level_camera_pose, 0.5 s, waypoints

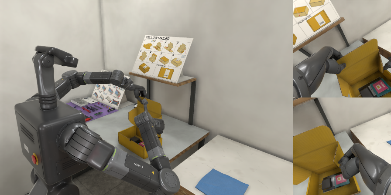R 37 560 1064, -25 64 72, 97 11 23, 0, tips 21 43 81, 18 44 123, 6 44 74, -10 40 67, -22 39 60. L -24 464 1200, 28 96 -5, -76 19 -62, 0, tips 17 -44 123, 23 -56 125, 4 -54 124, -13 -53 122, -27 -53 109. Base. Camera 720, 0 34 94, 100 0 0
R509640516475564572597511523000t500500500i500500500m500500500r500500500l500500500 L494616550528596495424519438000t500500500i500500500m500500500r500500500l500500500 B500500500

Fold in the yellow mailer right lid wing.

R509640525509560579599501488000t501500501i499504501 L494619550526596495424517438000t502473485i496517492m501508497r501504498l500502500
